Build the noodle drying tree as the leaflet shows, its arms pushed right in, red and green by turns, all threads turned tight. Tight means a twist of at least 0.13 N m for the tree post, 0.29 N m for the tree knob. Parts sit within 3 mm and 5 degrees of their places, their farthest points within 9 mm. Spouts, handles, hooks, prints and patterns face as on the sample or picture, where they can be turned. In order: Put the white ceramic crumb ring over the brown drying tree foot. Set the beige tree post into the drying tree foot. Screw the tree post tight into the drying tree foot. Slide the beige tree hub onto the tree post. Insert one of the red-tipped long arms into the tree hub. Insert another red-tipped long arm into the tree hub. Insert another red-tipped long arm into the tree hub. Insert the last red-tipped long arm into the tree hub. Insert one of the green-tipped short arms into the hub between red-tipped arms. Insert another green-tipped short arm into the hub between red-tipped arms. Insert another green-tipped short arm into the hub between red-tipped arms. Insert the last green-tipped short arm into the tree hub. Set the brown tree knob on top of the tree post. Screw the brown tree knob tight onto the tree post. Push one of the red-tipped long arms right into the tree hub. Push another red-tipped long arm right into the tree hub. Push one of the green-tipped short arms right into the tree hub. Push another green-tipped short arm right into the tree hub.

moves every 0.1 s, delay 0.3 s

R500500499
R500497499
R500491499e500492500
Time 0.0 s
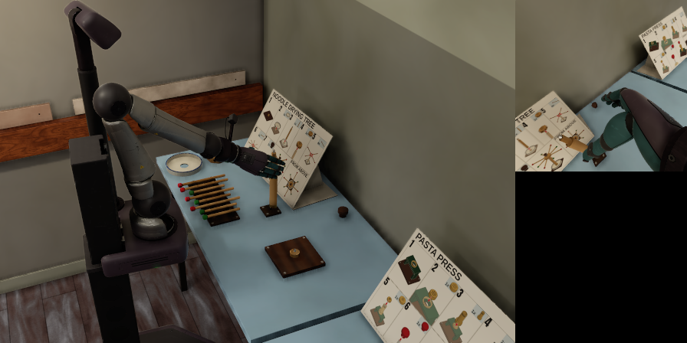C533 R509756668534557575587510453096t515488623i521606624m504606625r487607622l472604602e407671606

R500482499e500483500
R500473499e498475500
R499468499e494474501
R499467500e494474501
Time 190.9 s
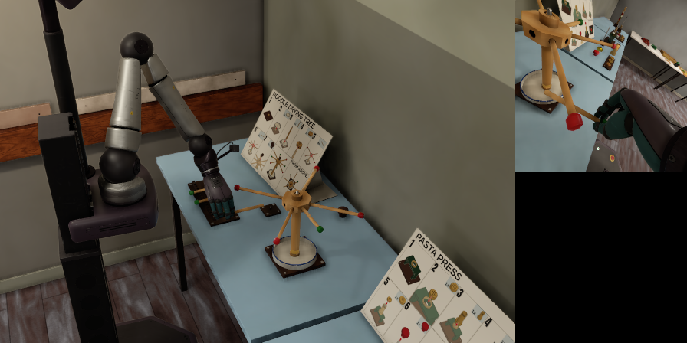C533 R481784633513599504539498408007t515537625i522558627m504561626r488550618l472566609e414661674

R522477467501500500500
R520491483
R514501495
hold
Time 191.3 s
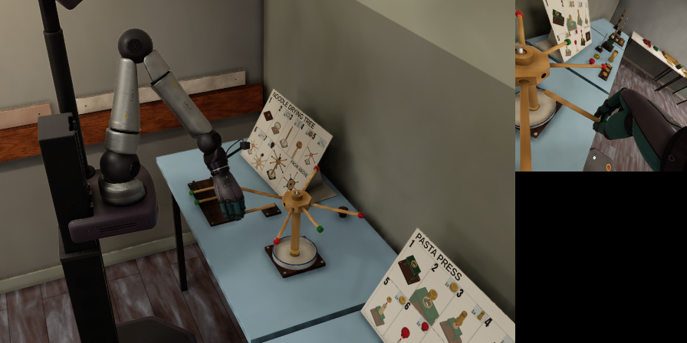C533 R488773619513599505540500408007t515537625i522558627m504561626r488550618l472566609e415654660

R502501500500500499500
hold
hold
hold
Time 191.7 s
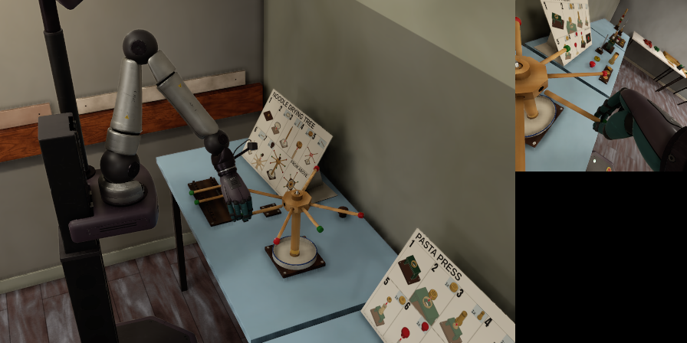C533 R493772617513599506539500408007t515537625i522558627m504561626r488550618l472566609e419654657

R501499500
R502498500500499499500
hold
R501499500
R501499500
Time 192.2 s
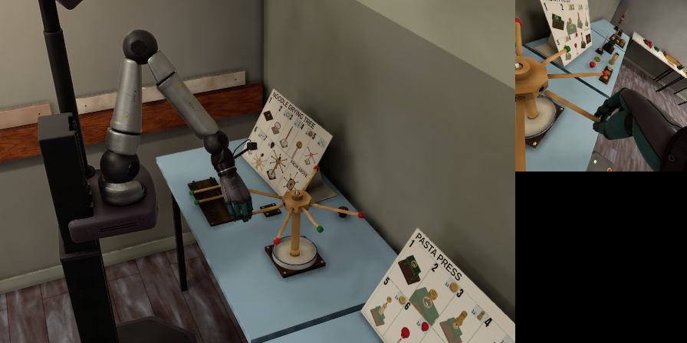C533 R493772617513599506540500408007t515537625i522558627m504561626r488550618l472566609e419654657

R503500501
R505500501
R506500502
hold
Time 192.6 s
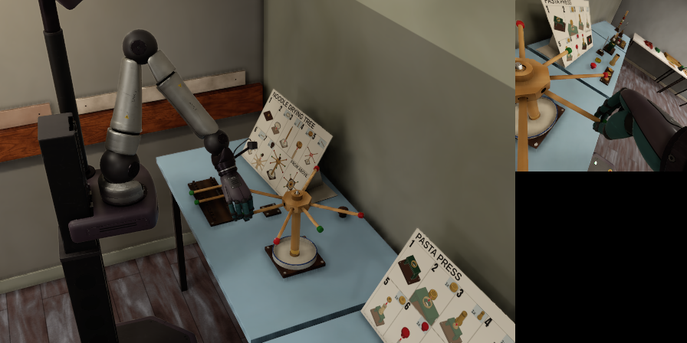C533 R494772617514599506540500409007t515537625i522558627m504561626r488550618l472566609e419654658

hold
hold
R506499501
R512499503
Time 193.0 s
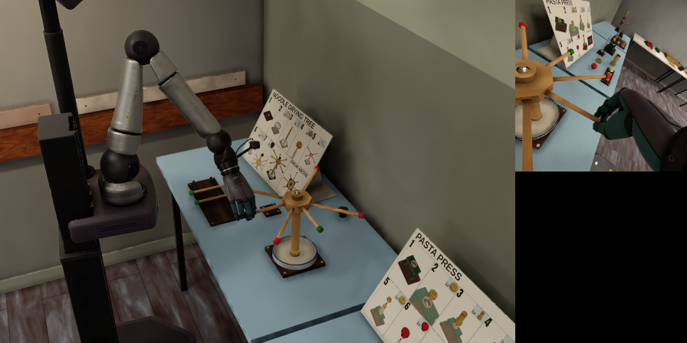C533 R495772618514599506540500408007t515537625i522558627m504561626r488550618l472566609e420655658

R517500506
R517500507
R513500505
hold
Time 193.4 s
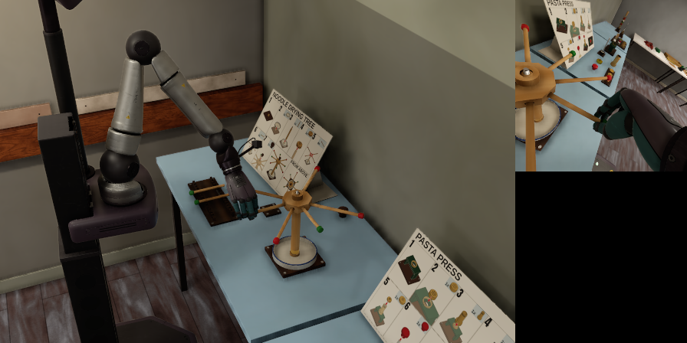C533 R498772619514599506540500408007t515537625i522558627m504561626r488550618l472566609e421655658

R502499500
R500499500t499504498m501498498
R499499500t499506497m501497497
R497500499t499508496
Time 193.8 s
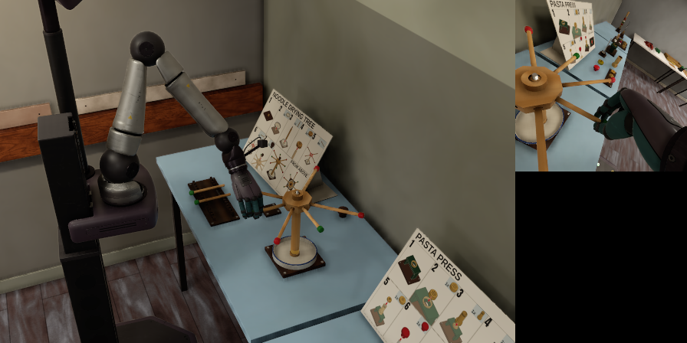C533 R501772620513599506540500408007t514537625i521558627m504561626r488550618l472566609e424656659

Rt500511496m500495497
Rt500514495m500493497r500501500
Rt500517495m500491497
hold
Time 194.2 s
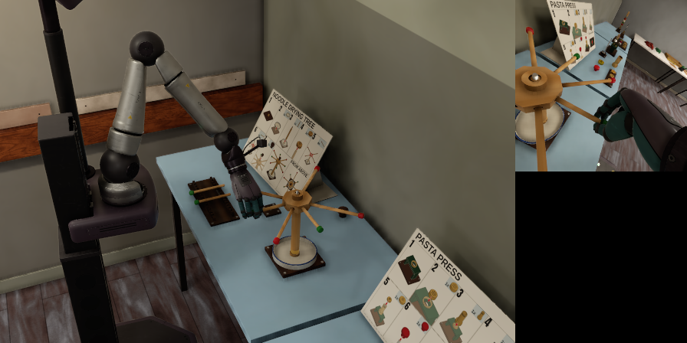C533 R501772620514599506540500408008t514536624i521557627m504561625r488550618l472566609e423656659

hold
Rt498504499m500497500
Rt498506499m500495499r500499501
Rt498508498m500494498
R498500499t499511497m500492497
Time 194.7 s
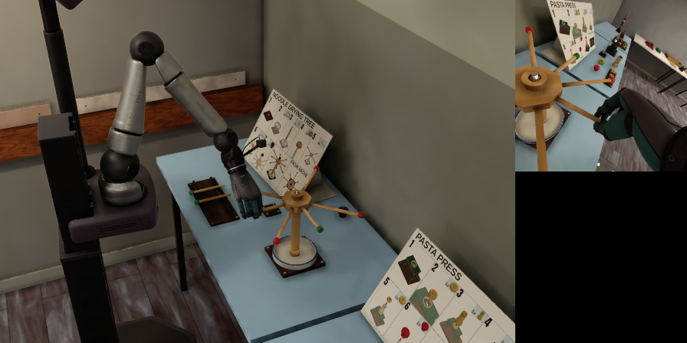C533 R500772620514599506540500408007t514537625i522558627m504561626r488550618l472566609e423656659

Rt499514495m500492496
Rt499517494m500491495r500500499
hold
R499499498
Rt497504499m501499500r500501500
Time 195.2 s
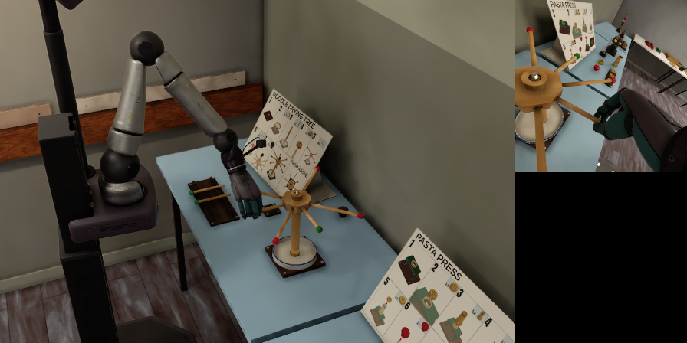C533 R500772620514599506540500409007t514537625i521557627m503561625r488550618l472566609e423656659

Rt497506498m502498500
R501499495500497500500t498509497m502496499
R505500488500490500500t498512495m502494498
R510500481500483500500t498513494m501493497
R514500476501479500500t498515494m500492496
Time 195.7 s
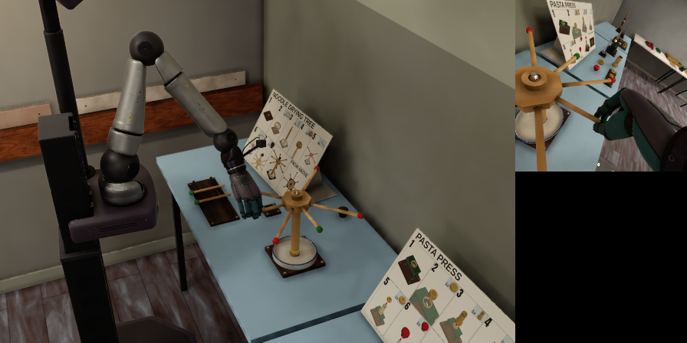C533 R500772619514599506541500409008t514536625i522557627m505561626r488550618l472566609e423656659

R516499475501477500500
R518499475500476500500
R518499478500476499500
R518499481500478499500
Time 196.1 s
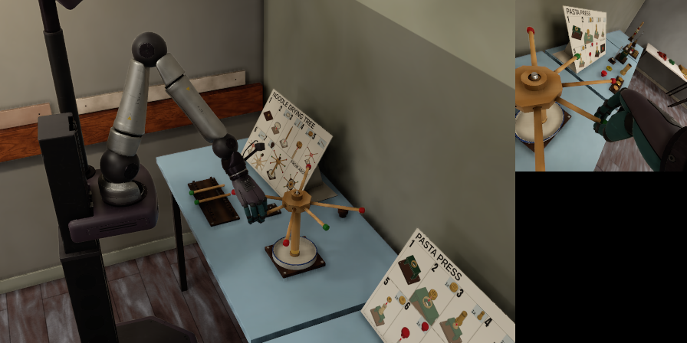C533 R504772613511599509560501420007t514537624i522557627m505561626r488550618l472566609e427654652

R517499483500480499500
R517499485500482500500
R516499487500484500500
R516499488501485500500
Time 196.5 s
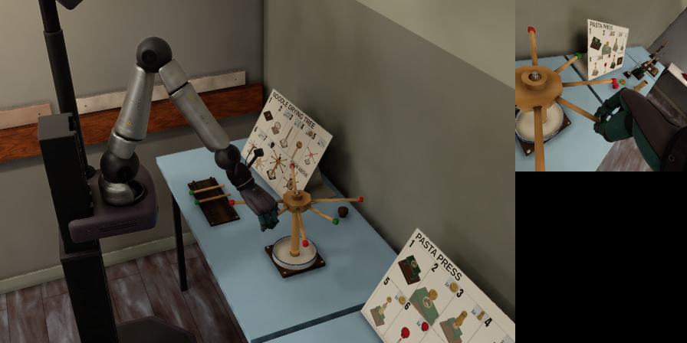C533 R511772606509599512579500438007t514537624i522557627m505561626r488550618l472566609e432653637

R516499489501484500500
R516499489501484499500e498509438
R514498491500486499500e497510449
R509498494
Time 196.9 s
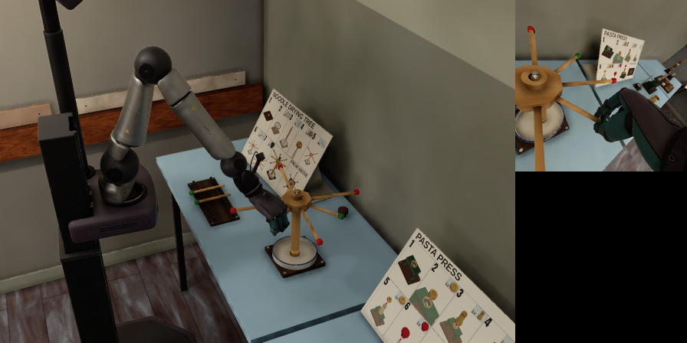C533 R517772602506599513589501455007t514537624i522557627m505561626r488550618l472566609e433653617

hold
hold
hold
hold
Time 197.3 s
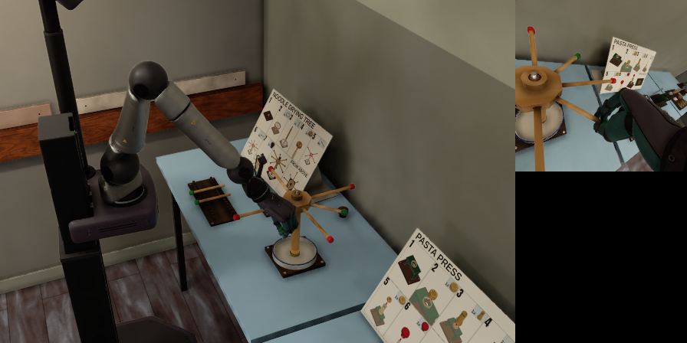C533 R521772600505599514594500466007t514537624i522557627m505561626r488550618l472566609e432656604

Rt495488499i500506500m500506499r500507501
Rt496489499i499506500r501506500
Rt497488499m501506499r501506499
Rt497484499i499506500m500508500r501507500
Rt498493500i500506500r500509502
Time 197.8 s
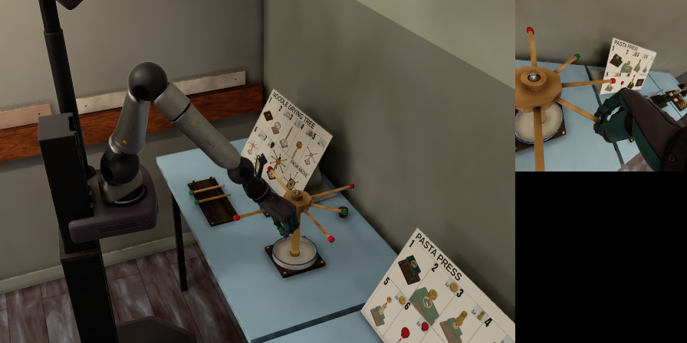C533 R521772600505599514594500466012t513534624i521559627m505563625r488553619l472566609e432656604

Rt499498501i500506500m499505501r499511503
Rt500504501i501506500r498511503
Ri500505499r499509502
Rr499505501
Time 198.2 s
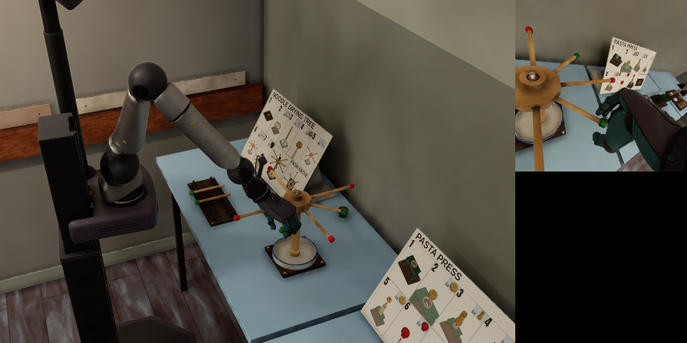C533 R521772600505599514594500466035t509520623i521568627m505572625r489564620l472566609e432656604

Ri500500499
hold
hold
hold
hold
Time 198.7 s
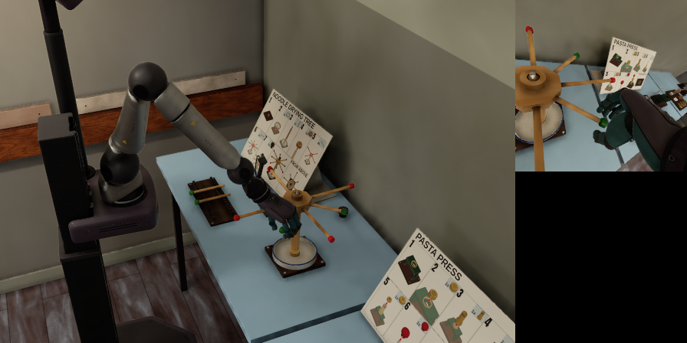C533 R521772600505599514594500466034t509523624i521571626m505573625r487573622l472566609e432656604

R499499501
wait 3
R497488498t506505501i500494500m499495500r500495500
R493477499
R483472512500504499500t505505501i500494500m500495500r500495500
R473476530500507499500t502504500i500497500m500494500r500495500
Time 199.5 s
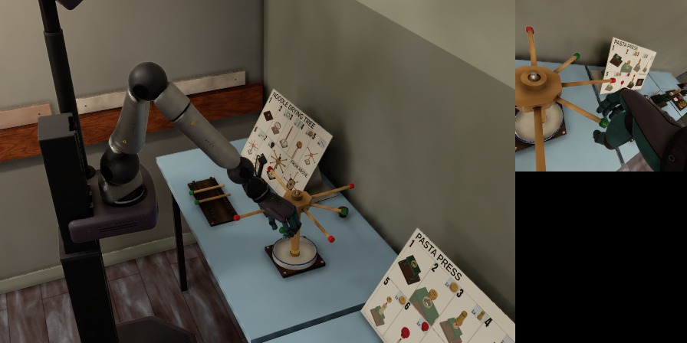C533 R521772600505599514594500466034t509523624i521571626m505573625r487573622l472566609e432656604

R468484544500509500500t501504499i500497500m500499500
R468489547499509500500t501510497i500495498m500497499e473486553
R467495547499510500500t500500499i500499500m500498500e473490542
R464500549499511500500t500498500i500501500
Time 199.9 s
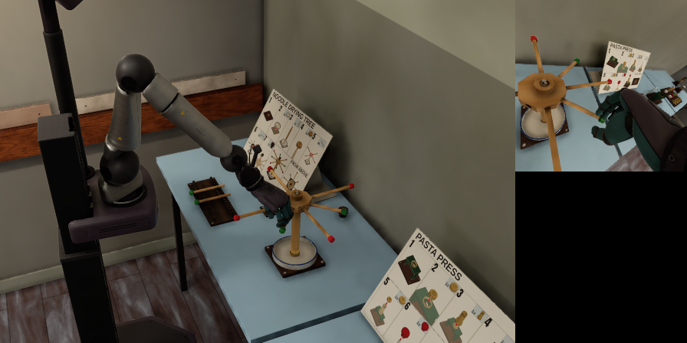C533 R515764605506599514592500461021t515529625i521564626m504566626r487566622l472566609e424652608

R462505553500512499500
R461509554500512499500t500498501
R462514554499512499500
R462519553499512499500
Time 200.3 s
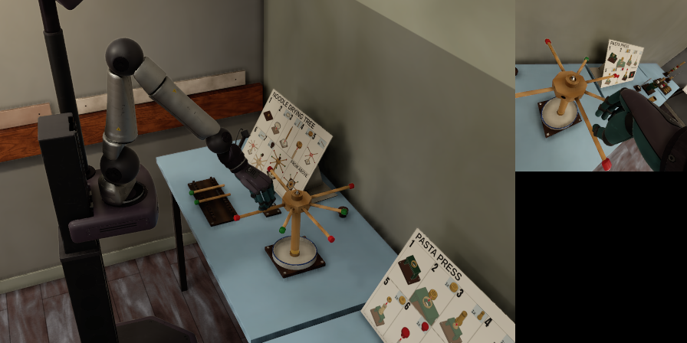C533 R502762624508599511586499449017t515531624i521563625m504564626r487564622l472566609e412647626

R463523553499512499500
R463527552500512500500
R464530551500511500500
R465532550500511500500
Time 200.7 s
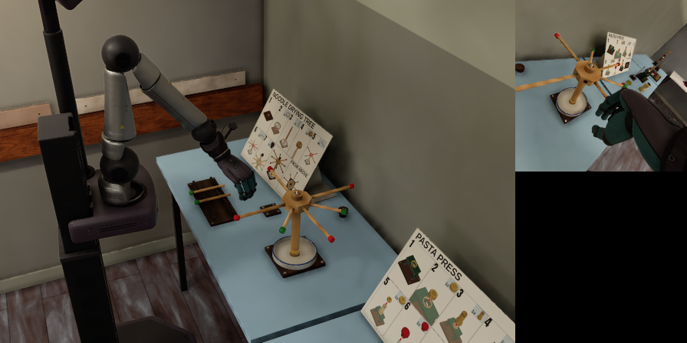C533 R490767640510599509579497439018t515530624i521563625m504564626r487564622l472566609e411647629

R466533549500511500500
R466535549500512500500e546525546
R468535546499511500500
R471533542499510500500
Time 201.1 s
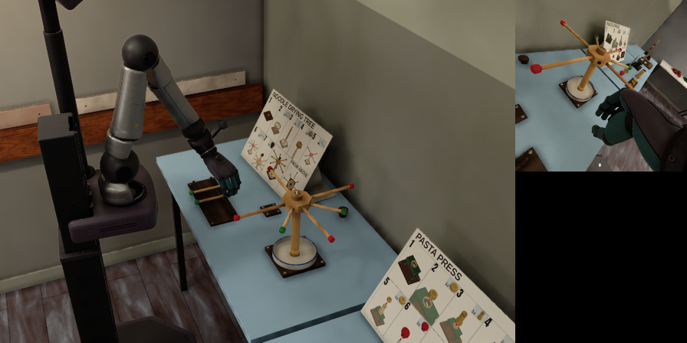C533 R477779660512599506569496428018t515530624i521563625m504564626r487564622l472566609e426652640

R474530538500509500500e517528551
R475529536500509500500e492524559
R475529536500509499500e472522565
R474530538500509499500e463525566
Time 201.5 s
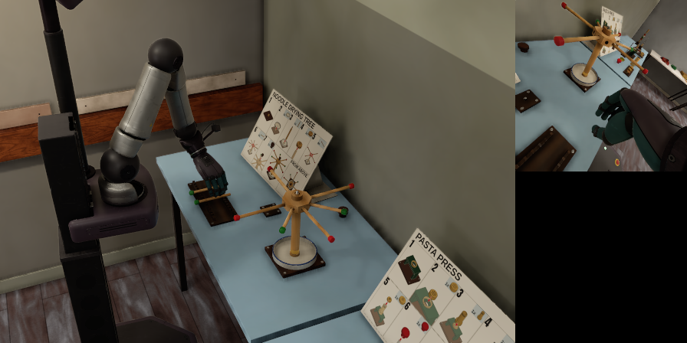C533 R468789674513599504560495420018t515530624i521563625m504564626r487564622l472566609e437659653

R472531542500510499500e462530563
R471533545499511500500e465535558
R469534548499511500500e468539553
R471533544499510500500e472539545
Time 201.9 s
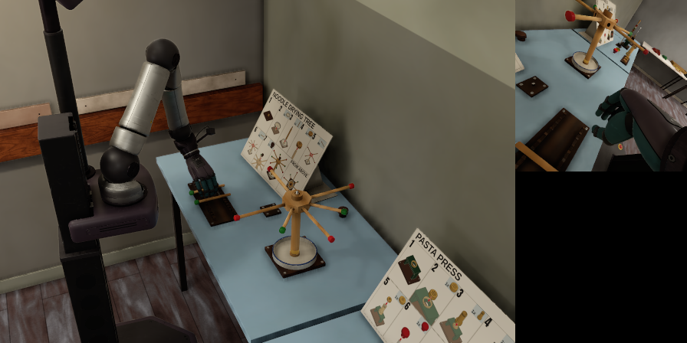C533 R458801689515599501550494413018t515530624i521563625m504564626r487564622l472566609e428670679

R479532531500507500500e479535534
R488528517e486528524
R495518506
hold
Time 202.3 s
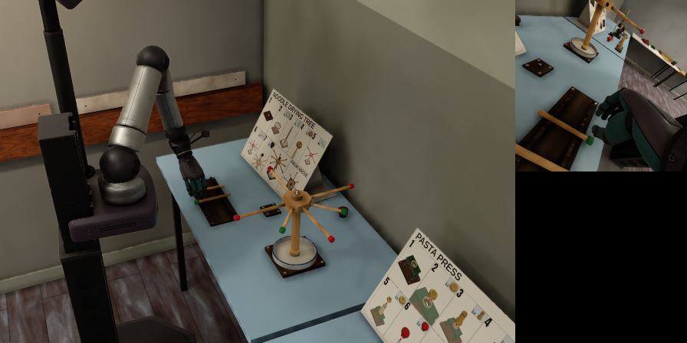C533 R450811703515599498540493409018t515530624i521563625m504563626r487564622l472566609e420680693

R499501499
hold
hold
hold
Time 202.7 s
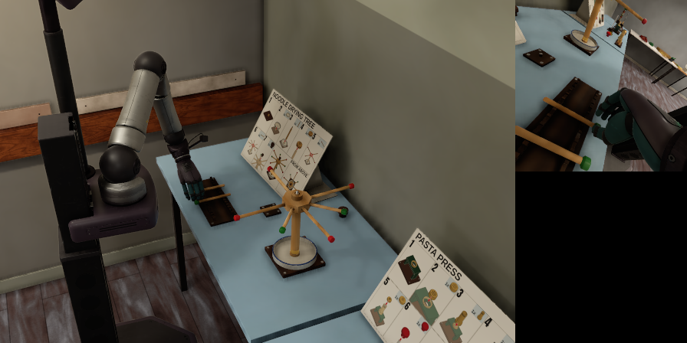C533 R448817705514599498538493408018t515530624i521563625m504563626r487564622l472566609e417687699

hold
R500499498
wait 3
R500508499
R500517499e496515510
R500522498e494519513
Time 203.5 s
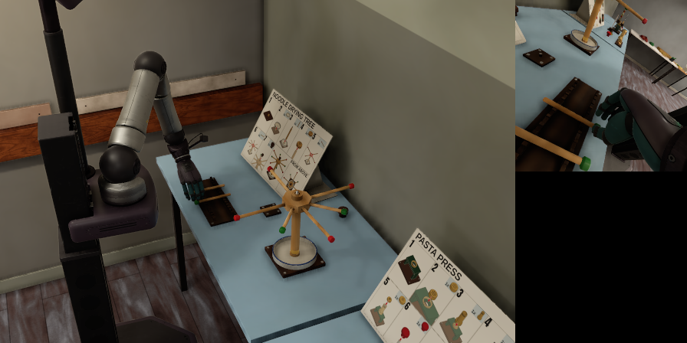C533 R448817705514599499538493408018t515530624i521563625m504563626r487564622l472566609e417687699

R499519498
R499512498
hold
R500501499
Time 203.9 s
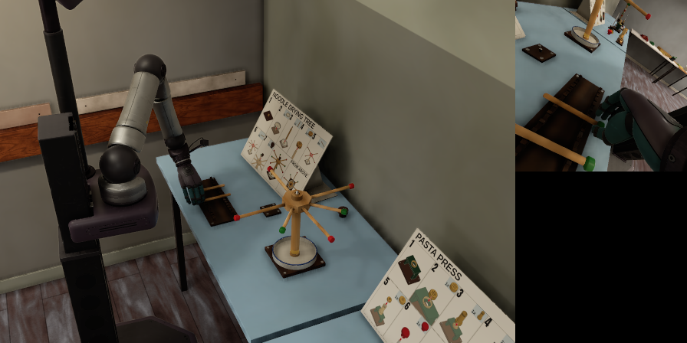C533 R448823705514599498538493408018t515530624i521563625m504563626r487564622l472566609e416692702

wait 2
Rt500509500i500494500m500496500r500491498
hold
Rr500491498
Rt500507499i500494499m500497499r501492498
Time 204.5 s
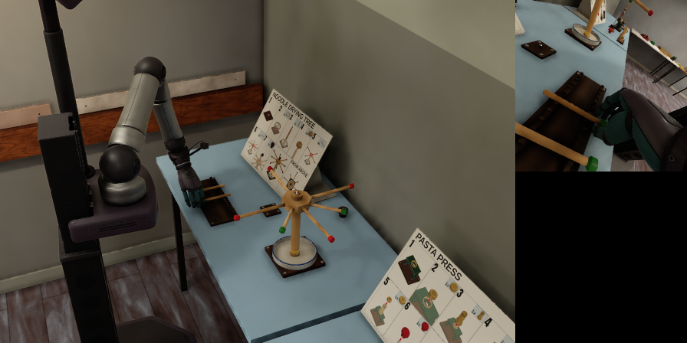C533 R448825705514599499538493408018t515530624i521563625m504563626r487564622l472566609e415693703

Rt501510498i500494499m500495498
Rt501514496m501493497
Rt501517495i500494499m501492496
Rt501518494m501490496
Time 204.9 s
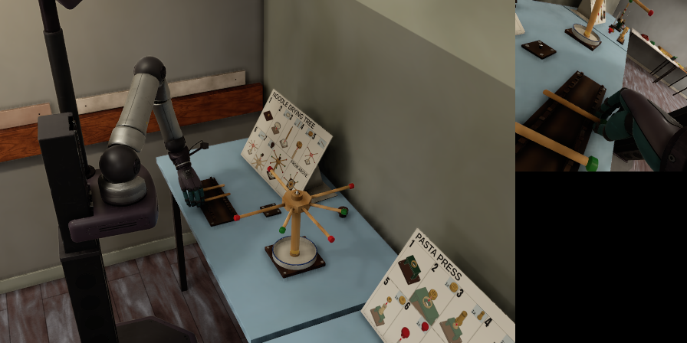C533 R448825705514599499538493408009t515536625i521558626m504562626r488552619l472566609e415693703

Rt500518494m500489495
hold
hold
R500488498500501500500e493492497
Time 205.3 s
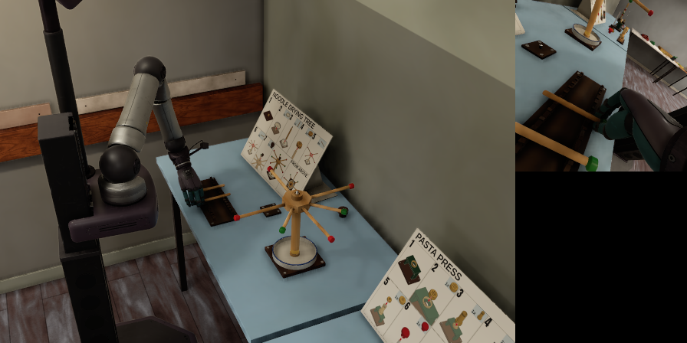C533 R448825705514599499538493408007t515537625i522557626m504561626r488550618l472566609e415693703

R503476495500502499500e486482492
R511465483501507499500e483473487
R521460470501512499500e483471484
R529458460502516499500e486472483
R532458456502518499500e489474482
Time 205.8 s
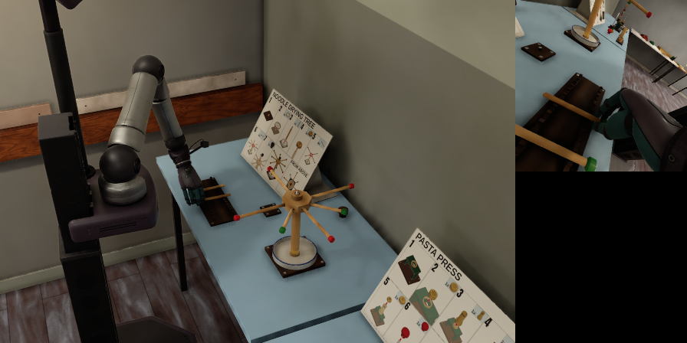C533 R449820704515599498537493407007t515537625i522557627m504561626r488550618l472566609e412688701

R533459455502519499500e500475480
R533459454501519499500e510475476
R534459454501519498500e517474473
R534459454501519498500
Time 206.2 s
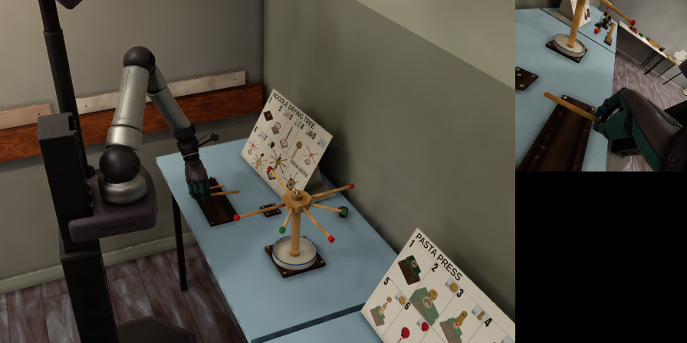C533 R458806691516599498519495402007t515537625i522557627m504561626r488550618l472566609e408678694

R534460454502519498500
R534460454502519499500
R533459453502519499500
R533459454501518498500
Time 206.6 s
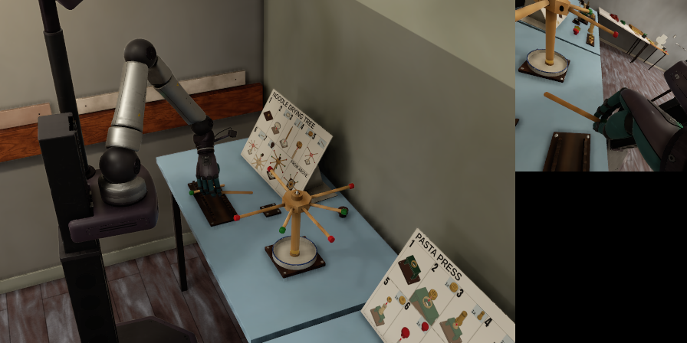C533 R470792676516599496497496400007t515537625i522557627m504561626r488550618l472566609e415669684

R532460455501518498500
R531464458501517498500
R527478467501512499500
R523493477501507499500
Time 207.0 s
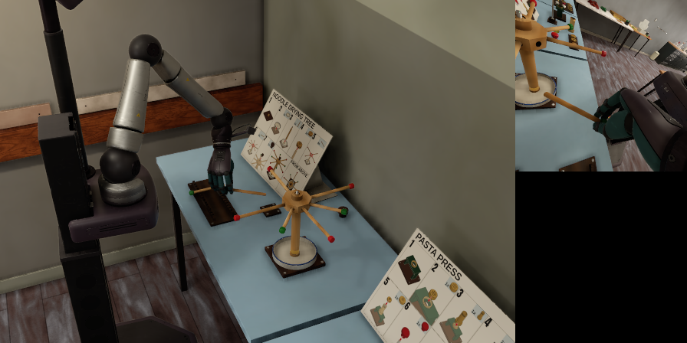C533 R480780662516599495477499403007t515537625i522557627m504561626r488550618l472566609e419664677

R514502488500503500500
hold
hold
hold
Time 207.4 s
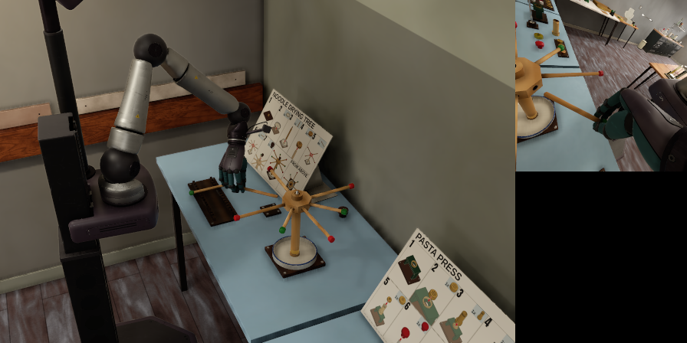C533 R490771651517598494462500407007t515537625i522557627m504561626r488550618l472566609e424663672

R501499498499499498500
R502499498499497497500
R502499498
hold
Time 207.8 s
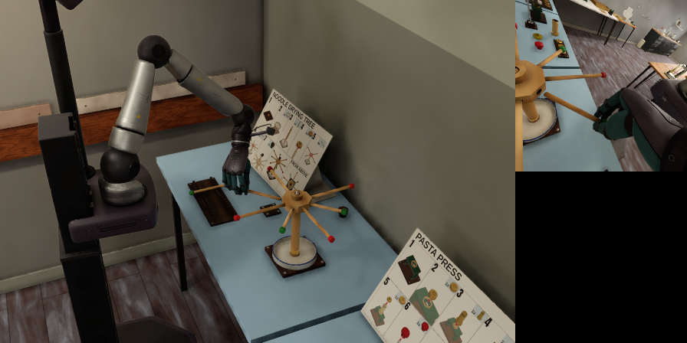C533 R492772650517598493461500408007t515537625i522557627m504561626r488550618l472566609e426664672

hold
hold
hold
R500500498
R502500497
